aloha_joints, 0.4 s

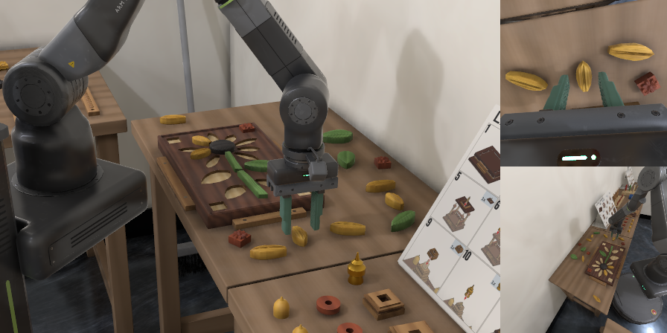R joints 68 47 96 0 37 65, 174 -452 35, 0 0 -100, -73 68 0, 41. Torso joints 424. Camera -822 -928 679, 78 45 -44, 50 -86 0
[1.184, 0.816, 1.668, 0.003, 0.653, 1.139, 0.38, 0.424]

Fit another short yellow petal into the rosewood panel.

[1.185, 0.847, 1.666, 0.004, 0.626, 1.139, 0.17, 0.424]
